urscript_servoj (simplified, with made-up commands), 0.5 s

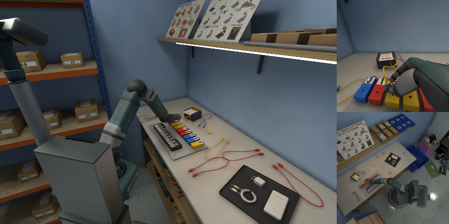R joints 17 38 107 -25 57, 711 -158 82, 64 33 -69, 52 -85 7, 2, tips 17 34 125, 16 56 125, 7 45 63. Torso joints 603. Base. Camera -438 -438 742, 86 25 -45, 26 -96 -3
servoj([0.2933, 0.6690, 1.8715, -0.4346, 0.9876])
rq_move(250)
set_thumb([0.017, 0.034, 0.125])
set_index([0.016, 0.056, 0.125])
set_middle([0.007, 0.045, 0.063])
set_torso([0.603])
set_base([0.000, 0.000, 0.0000])

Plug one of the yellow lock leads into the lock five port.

servoj([0.2934, 0.6885, 1.8796, -0.4623, 0.9873])
rq_move(255)
set_thumb([0.018, 0.052, 0.119])
set_index([0.019, 0.038, 0.119])
set_middle([0.007, 0.045, 0.062])
